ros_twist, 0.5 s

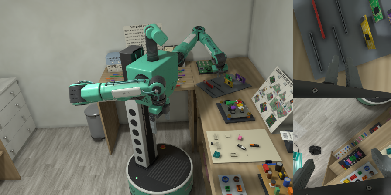R 382 -454 358, 0 0 -100, 0 100 0, 110. L 324 496 156, -13 42 -90, 87 48 9, 14. Base. Camera 932 -1242 1085, -53 68 -51, 82 56 -11

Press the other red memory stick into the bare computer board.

right_twist: {linear: {x: -0.001, y: 0.000, z: 0.000}, angular: {x: 0.00, y: 0.00, z: 0.00}}
right_gripper: {position: 0.110}
left_twist: {linear: {x: -0.057, y: 0.079, z: 0.073}, angular: {x: -0.04, y: 0.01, z: 0.16}}
left_gripper: {position: 0.014}
cmd_vel: {linear: {x: 0.000, y: 0.000}, angular: {z: 0.000}}
